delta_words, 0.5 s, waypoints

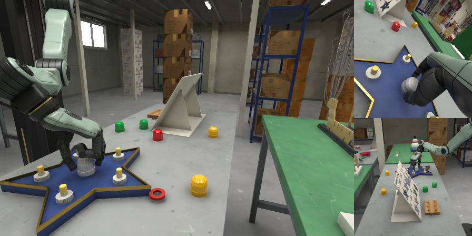R -244 275 479, 0 100 0, 91 0 41, 27, tips 20 24 149, 20 88 150, 8 52 89, -13 48 79. Base. Camera 330, 1 28 96, 100 -3 0

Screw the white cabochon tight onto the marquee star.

R up 1 tipaway 1 ccw 16 close 19t500506499i500491499m500500500r500500499
